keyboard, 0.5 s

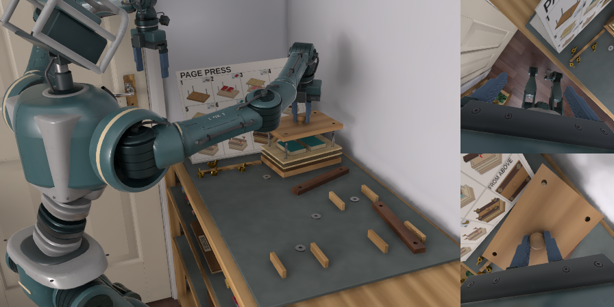R 193 548 1394, 3 98 19, 97 2 -25, 27. L -251 398 1444, 0 100 0, 73 0 -69, 110. Base. Camera 708, -2 43 90, 100 4 0

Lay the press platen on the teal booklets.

R> f6 s1 k1 l1 x10
